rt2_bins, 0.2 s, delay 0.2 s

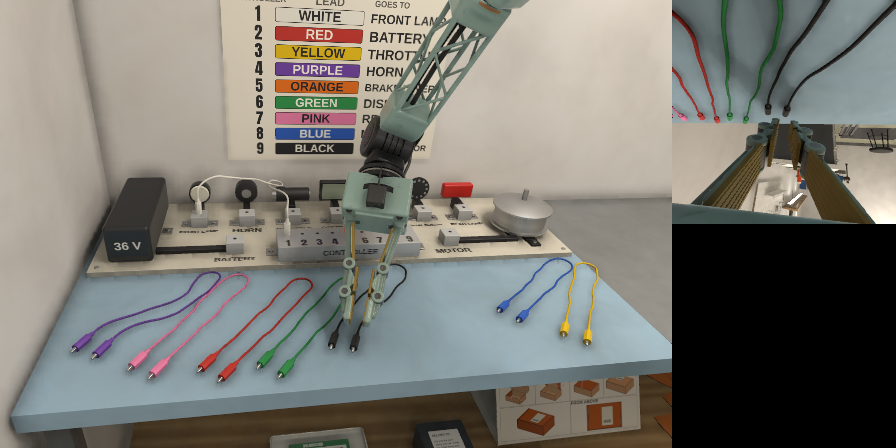R 489 604 906, -77 27 -57, -34 -94 0, 19. Base. Camera -120 771 1414, 86 -17 -49, -16 -99 6

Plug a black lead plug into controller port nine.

0 126 129 122 128 128 127 227 128 128 128
